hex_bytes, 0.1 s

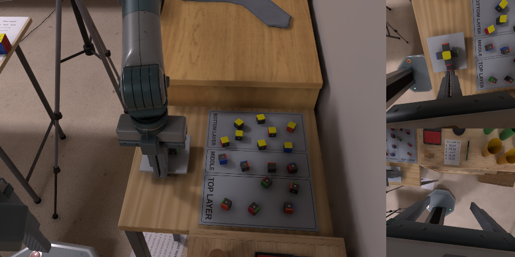R -212 406 102, 0 100 0, -17 0 -99, 128. L -106 696 456, 0 100 0, 100 0 -9, 4. Base. Camera 1603, -4 77 64, 100 5 0

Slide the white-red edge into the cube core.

800800800800800800000800800800800800800FFC800800800
